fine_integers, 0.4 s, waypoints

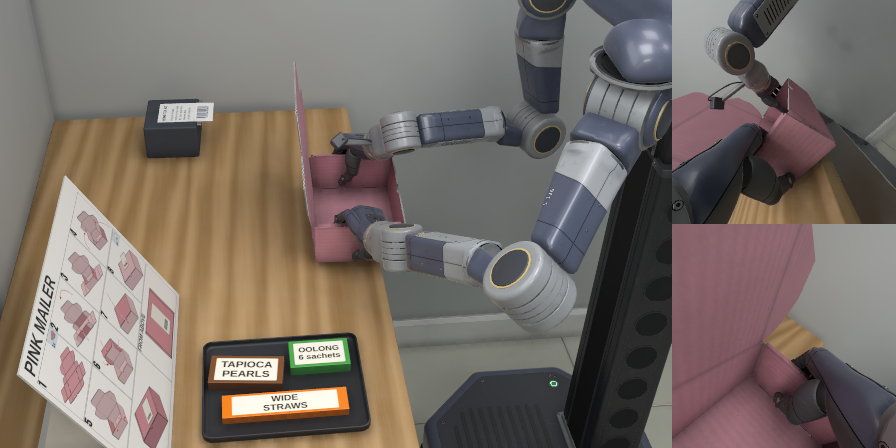R 428 -248 27, 23 -11 -97, 25 -95 17, 2, tips 17 40 122, 21 60 124, 4 54 125, -12 50 119, -27 55 110. L 424 -15 32, 32 -36 -88, 4 93 -37, 7, tips 14 -34 123, 21 -55 122, 4 -57 123, -12 -60 121, -28 -67 109. Base. Camera 590 1272 1080, -8 -79 -61, -100 9 1
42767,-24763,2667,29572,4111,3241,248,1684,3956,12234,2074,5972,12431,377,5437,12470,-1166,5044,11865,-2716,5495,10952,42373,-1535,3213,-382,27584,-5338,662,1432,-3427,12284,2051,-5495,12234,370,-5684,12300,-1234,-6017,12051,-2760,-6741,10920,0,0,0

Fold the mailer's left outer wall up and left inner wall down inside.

42684,-24652,2233,29587,4168,3156,0,907,6191,11161,2015,4236,11717,492,4089,11704,-1131,4780,11735,-2725,5540,10950,42216,-1717,3481,-360,27461,-5977,357,1440,-3312,12293,2060,-5616,12255,394,-5787,12302,-1234,-6115,12050,-2760,-6837,10921,5,-8,-1
